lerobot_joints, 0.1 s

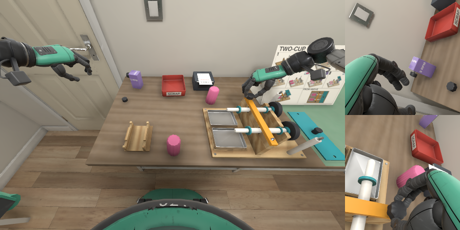R joints 77 68 -70 78 115 -74 -65, 521 -359 141, 0 -1 -100, 35 94 -1, 23, tips 14 28 124, 24 66 126, 7 65 125, -10 40 63, -21 39 57. L joints 46 91 -36 113 98 -40 -30, 520 349 242, 41 7 -91, -68 69 -25, 32, tips 15 -23 124, 23 -70 125, 6 -70 125, -10 -40 66, -22 -39 59. Torso joints 266. Base. Head 0 46. Camera 123 0 493, 62 0 -78, 0 -100 0
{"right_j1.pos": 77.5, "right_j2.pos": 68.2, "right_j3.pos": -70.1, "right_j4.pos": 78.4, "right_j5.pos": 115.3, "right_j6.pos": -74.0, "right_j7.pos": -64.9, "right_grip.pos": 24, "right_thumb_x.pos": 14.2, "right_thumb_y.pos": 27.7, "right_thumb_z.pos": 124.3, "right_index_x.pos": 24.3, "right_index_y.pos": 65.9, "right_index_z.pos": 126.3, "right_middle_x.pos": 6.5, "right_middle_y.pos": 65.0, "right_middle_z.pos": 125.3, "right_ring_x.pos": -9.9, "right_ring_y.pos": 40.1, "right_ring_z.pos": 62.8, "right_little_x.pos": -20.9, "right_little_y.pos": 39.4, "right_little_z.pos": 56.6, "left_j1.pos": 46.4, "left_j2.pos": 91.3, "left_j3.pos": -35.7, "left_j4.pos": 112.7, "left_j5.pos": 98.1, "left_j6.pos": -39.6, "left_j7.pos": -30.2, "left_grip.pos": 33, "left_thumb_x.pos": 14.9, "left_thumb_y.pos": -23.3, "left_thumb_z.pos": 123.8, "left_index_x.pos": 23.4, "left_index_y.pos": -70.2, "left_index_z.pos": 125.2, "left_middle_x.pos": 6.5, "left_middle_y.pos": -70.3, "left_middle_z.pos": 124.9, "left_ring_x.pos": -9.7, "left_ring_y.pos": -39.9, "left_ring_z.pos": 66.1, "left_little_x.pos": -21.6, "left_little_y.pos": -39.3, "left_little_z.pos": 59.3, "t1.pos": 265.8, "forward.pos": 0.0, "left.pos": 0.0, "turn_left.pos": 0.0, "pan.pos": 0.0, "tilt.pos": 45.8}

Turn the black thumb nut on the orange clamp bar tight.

{"right_j1.pos": 75.2, "right_j2.pos": 77.6, "right_j3.pos": -71.1, "right_j4.pos": 93.9, "right_j5.pos": 103.8, "right_j6.pos": -56.1, "right_j7.pos": -31.6, "right_grip.pos": 8, "right_thumb_x.pos": 17.1, "right_thumb_y.pos": 42.3, "right_thumb_z.pos": 120.6, "right_index_x.pos": 22.2, "right_index_y.pos": 55.1, "right_index_z.pos": 123.7, "right_middle_x.pos": 6.3, "right_middle_y.pos": 58.9, "right_middle_z.pos": 123.2, "right_ring_x.pos": -9.9, "right_ring_y.pos": 40.1, "right_ring_z.pos": 60.4, "right_little_x.pos": -20.5, "right_little_y.pos": 40.2, "right_little_z.pos": 55.1, "left_j1.pos": 46.5, "left_j2.pos": 91.2, "left_j3.pos": -35.6, "left_j4.pos": 112.7, "left_j5.pos": 97.8, "left_j6.pos": -39.7, "left_j7.pos": -30.0, "left_grip.pos": 33, "left_thumb_x.pos": 15.0, "left_thumb_y.pos": -23.1, "left_thumb_z.pos": 123.8, "left_index_x.pos": 23.4, "left_index_y.pos": -69.9, "left_index_z.pos": 125.1, "left_middle_x.pos": 6.6, "left_middle_y.pos": -69.6, "left_middle_z.pos": 124.9, "left_ring_x.pos": -9.7, "left_ring_y.pos": -39.9, "left_ring_z.pos": 66.2, "left_little_x.pos": -21.4, "left_little_y.pos": -39.3, "left_little_z.pos": 59.0, "t1.pos": 265.8, "forward.pos": -0.1, "left.pos": 0.0, "turn_left.pos": 0.0, "pan.pos": 0.0, "tilt.pos": 45.8}
